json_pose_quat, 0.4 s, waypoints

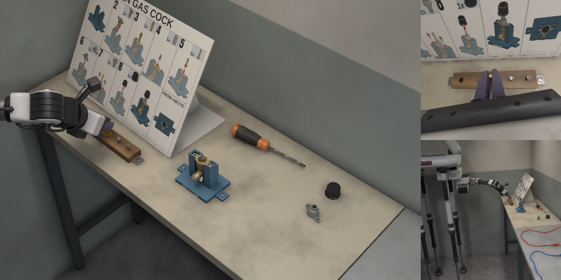R 703 169 55, 68 12 -72, 17 -98 0, 7. Base. Camera 106 -751 1025, 52 50 -69, 69 -72 -1
{"arm": {"position": [0.703, 0.169, 0.055], "rotation": [0.032, -0.925, -0.081, -0.370], "gripper": 0.007}, "base": [0.000, 0.000, 0.000]}

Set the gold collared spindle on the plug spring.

{"arm": {"position": [0.704, 0.168, 0.067], "gripper": 0.004}}
